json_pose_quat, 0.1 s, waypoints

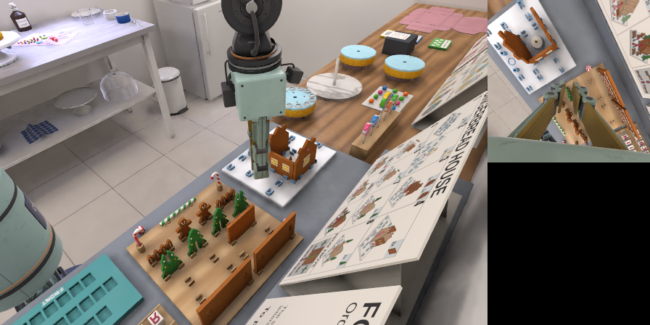R 540 -562 1044, 1 -1 -100, -62 -78 0, 18. Base. Camera 178 -880 1494, 52 53 -67, 67 -74 -6
{"arm": {"position": [0.540, -0.562, 1.044], "rotation": [0.000, 0.944, -0.330, 0.008], "gripper": 0.018}, "base": [0.000, 0.000, 0.000]}

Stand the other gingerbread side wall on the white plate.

{"arm": {"position": [0.520, -0.566, 1.042], "rotation": [0.003, 0.970, -0.245, 0.001]}}
